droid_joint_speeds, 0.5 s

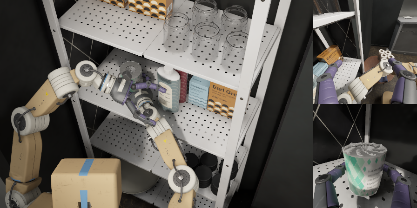R joints 128 -12 -94 46 -15 -6 -162, 685 191 406, 67 74 -11, 74 -67 0, 80, tips 0 -49 146, 0 47 147. L joints 166 10 -81 51 -53 49 -161, 450 -52 629, 23 -90 -38, -97 -24 0, 116, tips 0 67 146, 0 -66 147. Torso joints 69. Camera -234 -442 1589, 55 32 -77, 47 -88 -2

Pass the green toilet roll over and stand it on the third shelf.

[-0.04, -0.02, -0.02, -0.03, 0.04, 0.00, -0.02, 0.48, 0.000, 0.000, 0.000, 0.000, 0.000, 0.000, 0.00, 0.00, 0.00, 0.00, 0.00, 0.00, 0.00, 0.09, 0.000, 0.000, 0.000, 0.000, 0.000, 0.000, 0.000]
